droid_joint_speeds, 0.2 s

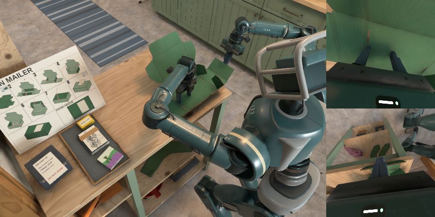R joints 107 60 -96 102 -66 83 -48, 451 -235 906, 1 32 -95, -100 0 -1, 0. L joints 103 25 -97 96 -79 87 -111, 454 64 865, 1 0 -100, -1 -100 0, 57. Torso joints 244. Base. Camera -89 662 1761, 48 -41 -77, -67 -75 -2

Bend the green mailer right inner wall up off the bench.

[-0.05, -0.05, 0.07, 0.01, 0.11, -0.12, 0.06, 0.96, 0.00, 0.00, 0.00, 0.00, 0.00, 0.00, 0.00, 0.48, 0.000, 0.000, 0.000, 0.00]
